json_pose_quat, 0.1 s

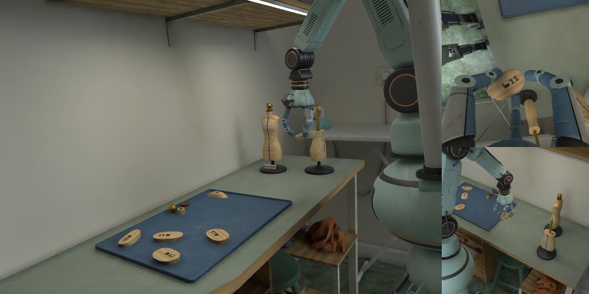R 350 -117 222, 4 0 -100, 78 -63 4, 49, tips 0 -34 147, 23 13 145, -31 19 147. Base. Camera -128 1005 419, 58 -79 -19, -81 -58 -9
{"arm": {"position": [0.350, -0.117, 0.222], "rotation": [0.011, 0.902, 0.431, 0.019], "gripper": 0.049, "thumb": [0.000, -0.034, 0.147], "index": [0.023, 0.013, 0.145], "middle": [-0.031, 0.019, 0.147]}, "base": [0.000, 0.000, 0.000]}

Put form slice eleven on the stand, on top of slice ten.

{"arm": {"position": [0.349, -0.166, 0.246], "rotation": [0.034, 0.947, 0.317, 0.024], "gripper": 0.034, "thumb": [0.000, -0.027, 0.145], "middle": [-0.024, 0.010, 0.145]}}
